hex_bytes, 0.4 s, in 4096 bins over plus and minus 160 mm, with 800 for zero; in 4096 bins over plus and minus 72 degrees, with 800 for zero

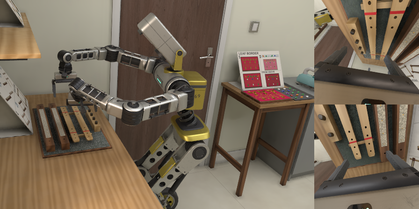R -437 676 1628, 1 100 -1, -91 0 -40, 110. L -305 674 1444, 0 80 59, -99 7 -9, 110. Base. Camera 798, 4 39 92, 100 -9 0

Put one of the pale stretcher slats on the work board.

80080080080080080000061387B93C78A9CB7B1000800800800
